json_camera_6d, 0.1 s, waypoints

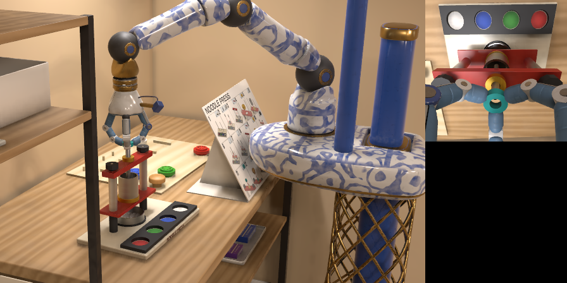R -213 13 1569, -1 95 32, -81 19 -56, 21, tips 0 -19 132, 16 9 131, -16 9 131. Base. Camera 725, 3 -95 -31
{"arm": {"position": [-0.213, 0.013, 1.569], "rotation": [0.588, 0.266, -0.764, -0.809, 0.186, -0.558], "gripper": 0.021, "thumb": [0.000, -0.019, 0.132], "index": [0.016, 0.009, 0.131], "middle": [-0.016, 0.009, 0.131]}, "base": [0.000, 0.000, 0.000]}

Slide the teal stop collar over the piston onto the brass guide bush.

{"arm": {"position": [-0.213, 0.020, 1.572], "rotation": [0.595, 0.268, -0.758, -0.803, 0.172, -0.570], "gripper": 0.007, "thumb": [0.000, -0.016, 0.130], "index": [0.011, 0.006, 0.128], "middle": [-0.011, 0.005, 0.128]}, "base": [0.000, 0.000, 0.000]}
